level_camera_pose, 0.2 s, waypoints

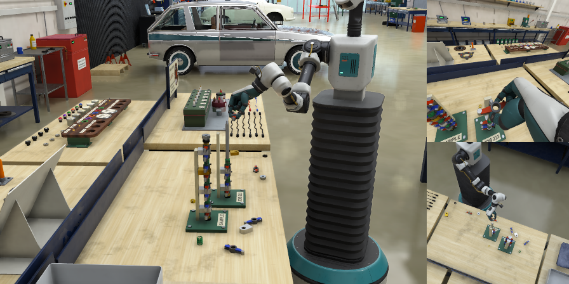R 78 470 1705, -33 87 -37, -75 0 66, 11, tips 16 27 124, 15 61 126, 6 45 63, -10 44 56, -22 42 51. Base. Camera 1587, 0 32 95, 100 1 0
R520617676467587463425500566011t500500500i500500500m500500500r500500500l500500500 B500500500

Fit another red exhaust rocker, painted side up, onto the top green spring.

R517617676467587462425501566000t501512497i502488496r500499500l501500501
